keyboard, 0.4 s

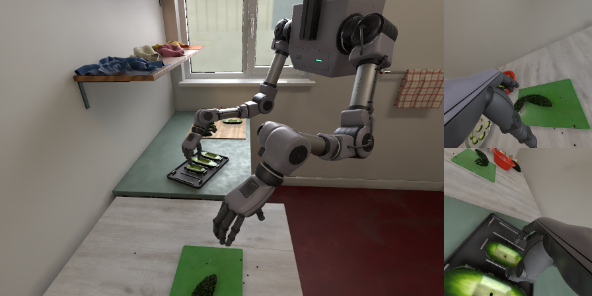R -155 607 1002, 0 100 0, -57 0 -82, 34, tips 15 13 124, 23 80 126, 5 44 74, -11 40 66, -27 38 60. L 34 435 414, 0 100 0, 93 0 37, 96, tips 15 12 123, 26 -105 124, 5 -106 125, -16 -106 122, -40 -102 103. Base. Camera 674, -1 47 88, 100 3 0

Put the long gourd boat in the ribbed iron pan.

R> d26 r16 w72 e19 x1
